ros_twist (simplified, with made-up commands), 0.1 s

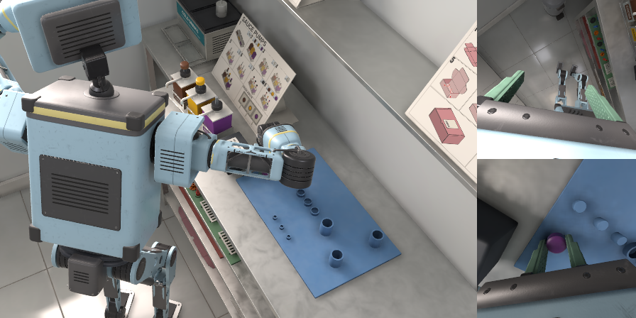R 310 -468 27, -1 0 -100, -1 -100 0, 33. L 358 243 407, 0 0 -100, 0 -100 0, 110. Base. Camera -948 -633 1578, 64 14 -76, 22 -97 1

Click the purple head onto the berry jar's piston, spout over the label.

right_twist: {linear: {x: 0.027, y: 0.033, z: 0.172}, angular: {x: 0.00, y: 0.00, z: 0.00}}
right_gripper: {position: 0.000}
left_twist: {linear: {x: 0.000, y: 0.000, z: 0.000}, angular: {x: 0.00, y: 0.00, z: 0.00}}
left_gripper: {position: 0.110}
cmd_vel: {linear: {x: 0.000, y: 0.000}, angular: {z: 0.00}}
